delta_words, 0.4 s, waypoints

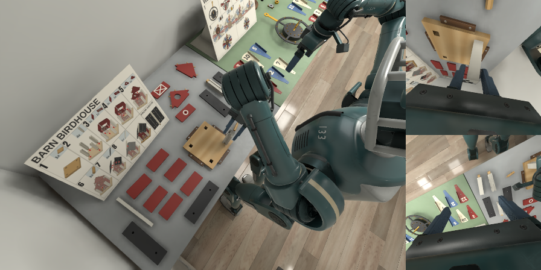R 405 516 515, 0 100 0, -75 0 -66, 110. L 186 715 298, -37 79 -49, 80 1 -60, 36. Base. Camera 819, 9 92 37, 99 -10 0

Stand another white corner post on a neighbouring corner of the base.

R right 0 L right 6 up 13 away 7 B500500500
